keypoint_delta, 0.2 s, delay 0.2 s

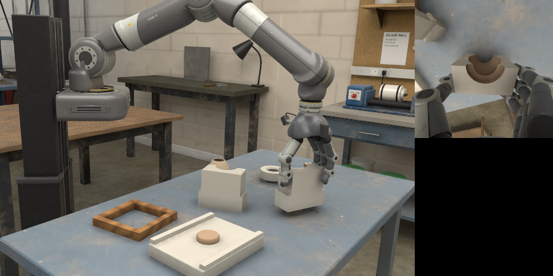R 276 348 1053, 0 100 0, 87 0 49, 108, tips 0 -67 177, 30 65 178, 0 65 178, -30 45 178. Base. Camera 459, 1 23 97, 100 -3 0

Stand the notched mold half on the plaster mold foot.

R442450448504500527496501472t500521500i500482500m500481500r500500500 B500500500
